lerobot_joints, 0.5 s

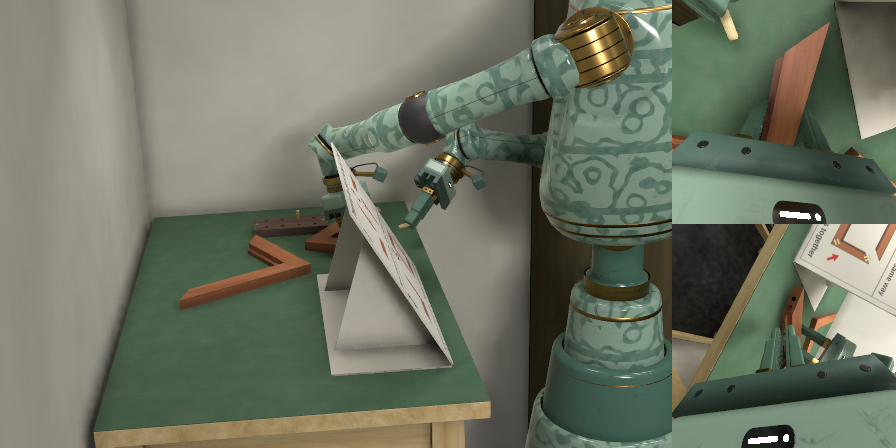R joints 11 15 -38 108 50 -64 67, 407 21 59, 41 67 -62, 1 67 74, 6. L joints 70 0 -90 36 114 -102 57, 503 78 21, -26 5 -97, 20 98 0, 44. Torso joints 428. Base. Camera -102 1975 765, 31 -89 -33, -95 -31 -5
{"right_j1.pos": 10.5, "right_j2.pos": 14.6, "right_j3.pos": -38.2, "right_j4.pos": 107.8, "right_j5.pos": 49.9, "right_j6.pos": -63.6, "right_j7.pos": 66.9, "right_grip.pos": 6, "left_j1.pos": 69.7, "left_j2.pos": 0.3, "left_j3.pos": -90.3, "left_j4.pos": 36.4, "left_j5.pos": 114.2, "left_j6.pos": -101.6, "left_j7.pos": 57.4, "left_grip.pos": 40, "t1.pos": 428.2, "forward.pos": 0.0, "left.pos": 0.0, "turn_left.pos": 0.0}

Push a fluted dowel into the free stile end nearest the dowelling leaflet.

{"right_j1.pos": 15.9, "right_j2.pos": 17.2, "right_j3.pos": -48.2, "right_j4.pos": 105.4, "right_j5.pos": 50.1, "right_j6.pos": -57.2, "right_j7.pos": 44.7, "right_grip.pos": 0, "left_j1.pos": 69.8, "left_j2.pos": 0.3, "left_j3.pos": -90.3, "left_j4.pos": 36.5, "left_j5.pos": 114.3, "left_j6.pos": -101.7, "left_j7.pos": 57.4, "left_grip.pos": 31, "t1.pos": 428.2, "forward.pos": -0.1, "left.pos": -0.2, "turn_left.pos": 0.0}
